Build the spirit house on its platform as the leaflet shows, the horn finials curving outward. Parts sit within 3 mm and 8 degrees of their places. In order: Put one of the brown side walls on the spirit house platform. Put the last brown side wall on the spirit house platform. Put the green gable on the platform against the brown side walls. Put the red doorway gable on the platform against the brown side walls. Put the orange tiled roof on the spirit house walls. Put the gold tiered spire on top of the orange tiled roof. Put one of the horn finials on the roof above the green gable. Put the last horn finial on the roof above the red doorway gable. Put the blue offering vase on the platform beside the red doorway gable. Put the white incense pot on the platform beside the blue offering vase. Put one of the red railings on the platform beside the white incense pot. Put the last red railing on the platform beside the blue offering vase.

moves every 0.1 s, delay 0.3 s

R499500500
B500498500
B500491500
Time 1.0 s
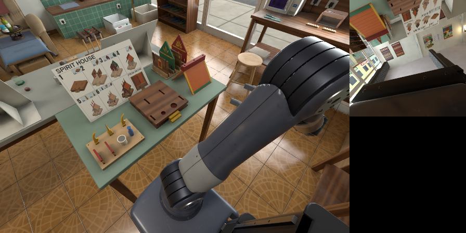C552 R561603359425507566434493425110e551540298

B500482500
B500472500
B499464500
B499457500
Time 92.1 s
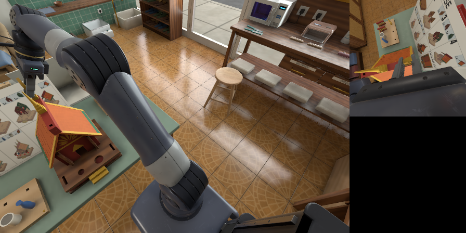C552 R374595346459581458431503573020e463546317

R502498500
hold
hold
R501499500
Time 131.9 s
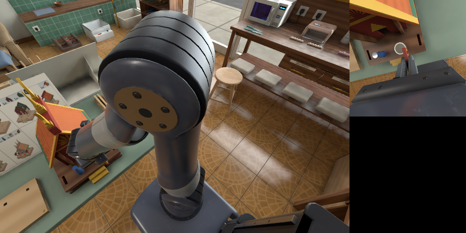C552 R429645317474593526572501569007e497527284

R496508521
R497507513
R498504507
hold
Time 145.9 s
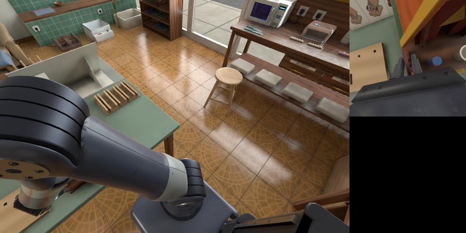C552 R390655295457579544572501569021e463538275

R513463489
R513462488500500500540
R512463488500500500540
R511467490500500500540
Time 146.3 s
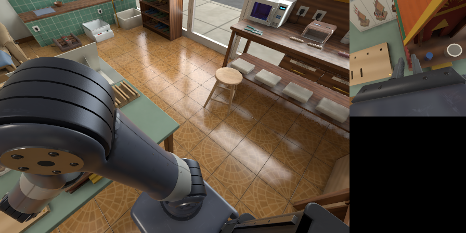C552 R395641290457579543572501569031e476532275

R509473492500500500540
R507483495500501499532
R503491498
R501497500500500500500
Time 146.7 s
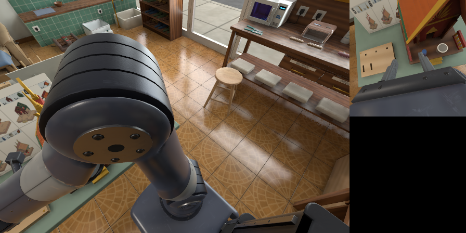C552 R399626286457579543572502570067e489528277

hold
hold
hold
hold
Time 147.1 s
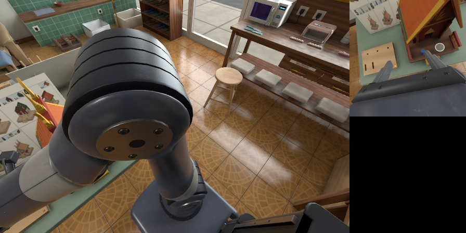C552 R400624285458580543572501569090e491528277

hold
hold
hold
hold
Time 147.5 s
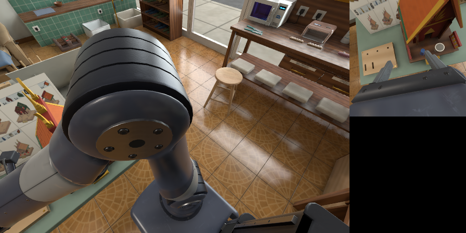C552 R400624285458580543572501569090e491528277

hold
hold
hold
hold
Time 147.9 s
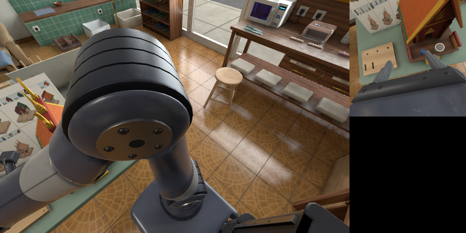C552 R400624285458580543572501569090e491528277

done
